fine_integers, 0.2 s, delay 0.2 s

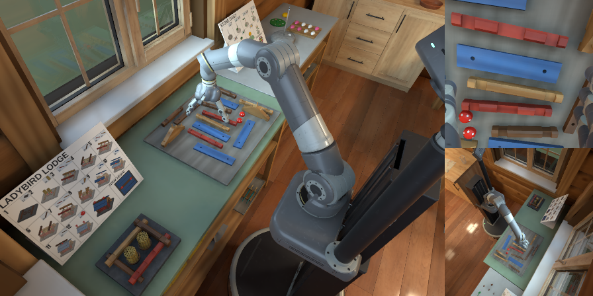R 648 -233 110, 0 1 -100, 99 14 0, 152, tips 0 -93 176, 30 91 178, 0 90 178, -30 90 178. Base. Camera 104 614 1025, 31 -58 -75, -85 -52 4
64771,-23342,10971,-20580,-23623,-44,15230,0,-9315,17611,3034,9080,17820,0,9021,17806,-3034,9012,17824,0,0,0

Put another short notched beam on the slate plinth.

67545,-34995,8993,-20370,-23805,-51,15230,0,-9299,17619,3034,9072,17827,0,9059,17757,-3034,9049,17809,1,0,-1
